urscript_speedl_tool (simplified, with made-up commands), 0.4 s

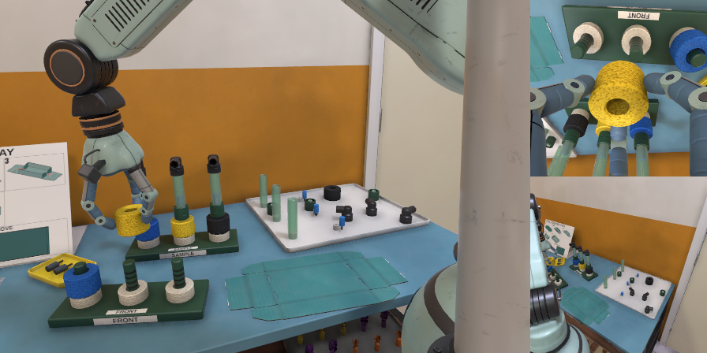R -244 217 536, 8 99 13, -90 2 43, 51, tips 0 -33 146, 30 17 146, -28 16 147. Base. Camera 406, -1 28 96, 100 3 0

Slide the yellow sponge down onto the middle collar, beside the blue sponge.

speedl(in_tool([0.037, 0.027, 0.084, 0.00, -0.01, 0.07]), a=5)
rq_move(190)
set_thumb([0.000, 0.000, 0.000])
set_index([0.000, 0.000, 0.000])
set_middle([0.000, 0.000, 0.000])
set_base([0.000, 0.000, 0.000])
